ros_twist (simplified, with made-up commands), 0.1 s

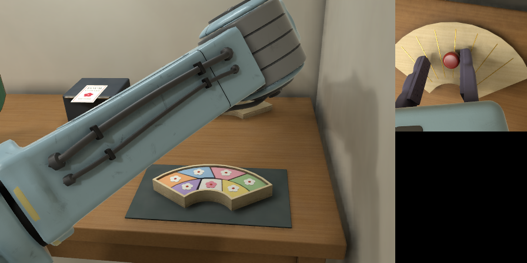R 771 -211 34, 50 18 -85, 33 -94 -1, 42. Camera -90 -276 403, 87 15 -47, 15 -99 -5

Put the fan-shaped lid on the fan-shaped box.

twist: {linear: {x: 0.000, y: 0.000, z: 0.000}, angular: {x: 0.00, y: 0.00, z: 0.00}}
gripper: {position: 0.015}
